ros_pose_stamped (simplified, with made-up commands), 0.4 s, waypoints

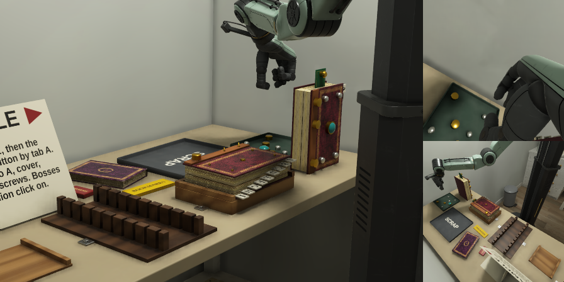R 804 16 172, 0 0 -100, 57 -82 0, 15, tips 22 32 128, 23 81 130, 8 52 89, -14 49 80. Base. Camera -1068 545 535, 95 -18 -26, -18 -98 1
pose: {position: {x: 0.8043, y: 0.0162, z: 0.1719}, orientation: {x: -0.955, y: -0.297, z: 0.001, w: 0.001}}
gripper: {position: 0.0151}
thumb: {thumb_x: 0.0219, thumb_y: 0.0322, thumb_z: 0.1282}
index: {index_x: 0.0230, index_y: 0.0806, index_z: 0.1301}
middle: {middle_x: 0.0083, middle_y: 0.0522, middle_z: 0.0892}
ring: {ring_x: -0.0136, ring_y: 0.0487, ring_z: 0.0795}
base: {forward: 0.0000, left: 0.0000, turn_left: 0.000}

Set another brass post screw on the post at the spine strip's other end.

pose: {position: {x: 0.8043, y: 0.0161, z: 0.0759}, orientation: {x: -0.955, y: -0.297, z: 0.001, w: 0.001}}
gripper: {position: 0.0157}
index: {index_x: 0.0227, index_y: 0.0807, index_z: 0.1294}
middle: {middle_x: 0.0083, middle_y: 0.0522, middle_z: 0.0891}
ring: {ring_x: -0.0135, ring_y: 0.0488, ring_z: 0.0793}
base: {forward: 0.0001, left: 0.0000, turn_left: 0.000}
